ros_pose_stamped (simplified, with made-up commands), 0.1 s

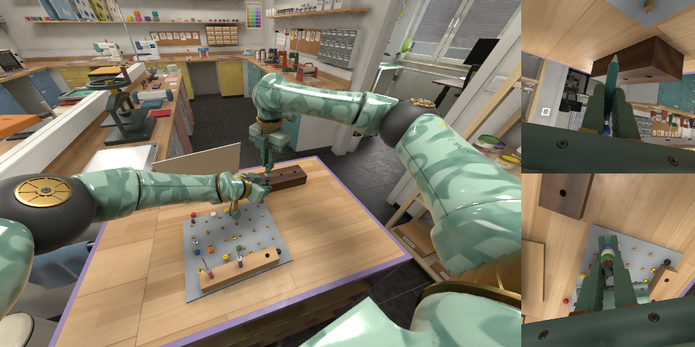R 522 -244 216, 0 0 -100, -89 -45 0, 13. L 521 -240 114, 28 -77 -57, 94 34 0, 10. Base. Head -25 41. Camera 137 -36 551, 69 -32 -65, -43 -90 0
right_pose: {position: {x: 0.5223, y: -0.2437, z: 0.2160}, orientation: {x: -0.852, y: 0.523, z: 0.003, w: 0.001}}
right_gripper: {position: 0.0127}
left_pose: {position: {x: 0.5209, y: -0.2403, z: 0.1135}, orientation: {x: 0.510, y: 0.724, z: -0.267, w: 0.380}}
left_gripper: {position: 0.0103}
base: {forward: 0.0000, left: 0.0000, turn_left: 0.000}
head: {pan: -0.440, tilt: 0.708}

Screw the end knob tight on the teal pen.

right_pose: {position: {x: 0.5220, y: -0.2435, z: 0.2164}, orientation: {x: -0.707, y: 0.707, z: 0.003, w: 0.001}}
right_gripper: {position: 0.0000}
left_pose: {position: {x: 0.5202, y: -0.2410, z: 0.1132}, orientation: {x: 0.511, y: 0.725, z: -0.266, w: 0.378}}
left_gripper: {position: 0.0000}
base: {forward: 0.0000, left: -0.0001, turn_left: 0.000}
